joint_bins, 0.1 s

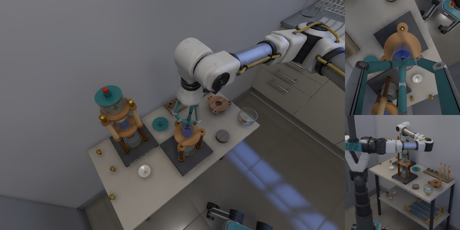R joints 76 64 -72 122 87 -97 -33, 497 -292 282, 1 2 -100, 1 100 2, 0, tips 0 -6 199, 5 2 199, -5 2 199. Torso joints 421. Base. Camera 395 33 835, 26 -50 -83, -92 -40 -4

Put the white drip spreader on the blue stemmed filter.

128 120 127 123 126 127 131 9 128 117 129 139 134 130 117 134 130 128 128 128 128
